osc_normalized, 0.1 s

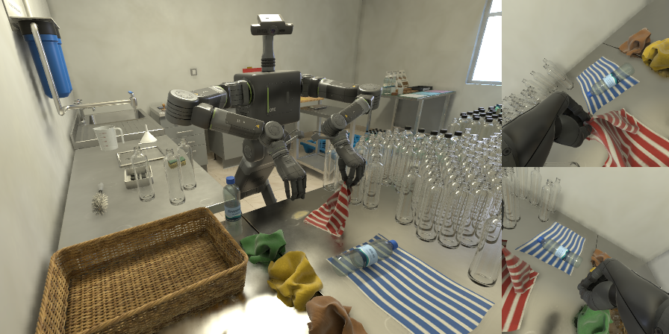R 461 -249 178, 8 13 -99, 98 -20 6, 0, tips 16 48 121, 23 55 127, 4 46 123, -12 51 121, -27 53 109. L 498 -41 168, 5 -2 -100, -99 13 -5, 0, tips 14 -41 122, 20 -52 126, 3 -50 126, -13 -47 122, -28 -49 109. Base. Camera 1023 -813 604, -77 52 -38, 57 82 -4

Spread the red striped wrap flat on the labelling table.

[0.000, -0.005, 0.011, 0.025, -0.004, -0.007, 1.00, 0.000, -0.013, 0.002, 0.001, 0.009, -0.001, 0.003, 0.009, 0.000, 0.000, 0.009, 0.000, -0.003, 0.009, 0.000, -0.005, -0.002, 0.043, 0.000, 0.000, 0.000, 1.00, 0.000, 0.000, 0.000, 0.000, 0.000, 0.000, 0.000, 0.000, 0.000, 0.000, 0.000, 0.000, 0.000, 0.000, 0.000, 0.000, 0.000, 0.000]
